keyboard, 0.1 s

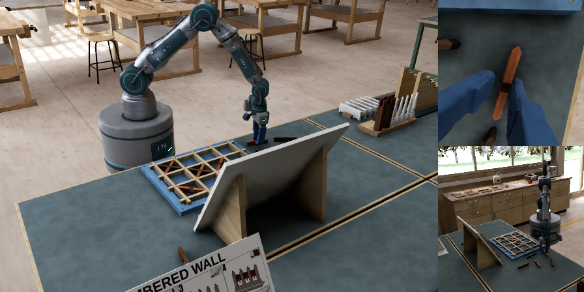R 175 814 1585, -1 100 2, -28 -2 96, 24. Base. Camera 825, 0 47 88, 100 0 0

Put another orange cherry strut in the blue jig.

> f1 s1
